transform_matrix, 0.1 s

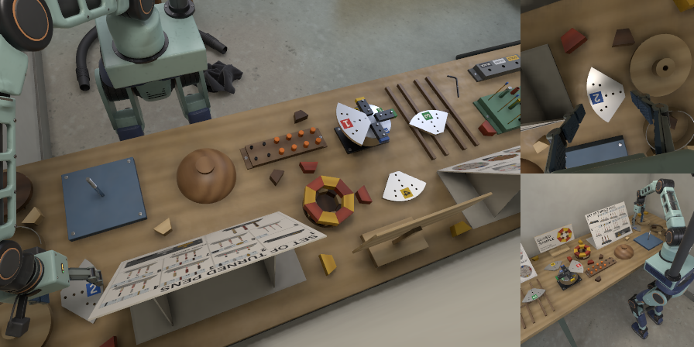R 590 -289 882, 0 0 -100, 0 -100 0, 100. Base. Camera 803 10 1662, -40 22 -89, 34 94 8
matrix: 1.000 -0.004 -0.004 0.590 -0.004 -1.000 -0.002 -0.289 -0.004 0.002 -1.000 0.882; gripper: 0.100
base: 0.000 0.000 0.000

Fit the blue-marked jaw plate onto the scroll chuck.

matrix: 1.000 -0.005 -0.003 0.589 -0.005 -1.000 -0.004 -0.289 -0.003 0.004 -1.000 0.882
